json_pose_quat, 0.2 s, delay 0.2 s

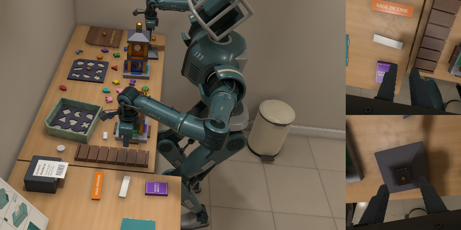R 244 -547 114, 1 1 -100, -5 -100 -1, 48. L 422 350 218, 0 -1 -100, -18 -98 1, 21. Base. Camera 509 1291 1223, -19 -72 -67, -98 15 12
{"right": {"position": [0.244, -0.547, 0.114], "rotation": [0.007, -1.000, 0.024, -0.005], "gripper": 0.048}, "left": {"position": [0.422, 0.350, 0.218], "rotation": [0.005, 0.996, -0.089, 0.002], "gripper": 0.021}, "base": [0.000, 0.000, 0.000]}

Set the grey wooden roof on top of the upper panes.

{"right": {"position": [0.242, -0.546, 0.102], "rotation": [0.006, -1.000, 0.019, -0.006]}}
